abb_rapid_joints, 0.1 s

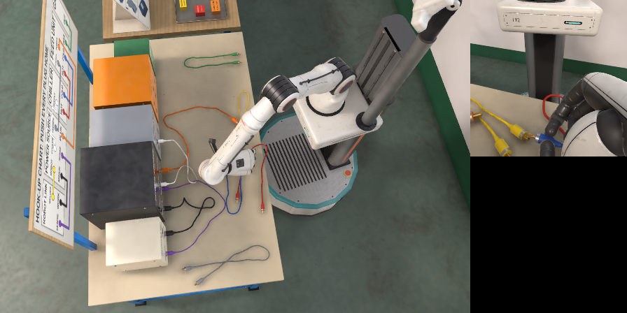R joints -17 55 85 -150 -106 76, 474 60 24, -12 -52 -85, -98 22 1, 0, tips 24 51 155, 26 80 157, 9 62 93, -14 58 83, -30 58 75. Torso joints 584. Base. Camera 763 695 1683, -15 -35 -93, -94 33 3
MoveAbsJ [-17.4,55.0,85.2,-150.3,-105.6,75.9], vmax, fine, tool0;
g_MoveTo 0.0;
Set_thumb [24.2,51.0,154.8];
Set_index [25.9,79.8,156.9];
Set_middle [9.3,61.6,93.0];
Set_ring [-13.6,57.8,83.0];
Set_little [-30.1,57.8,74.9];
Set_torso [584.4];
Set_base [0.0,0.0,0.0];

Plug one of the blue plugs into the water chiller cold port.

MoveAbsJ [-17.4,53.2,85.8,-149.5,-107.5,76.8], vmax, fine, tool0;
Set_thumb [25.4,58.8,151.5];
Set_index [27.1,72.8,153.5];
Set_middle [9.3,62.7,90.2];
Set_ring [-14.7,58.7,80.0];
Set_little [-30.1,58.7,72.7];
Set_base [0.2,0.0,0.0];
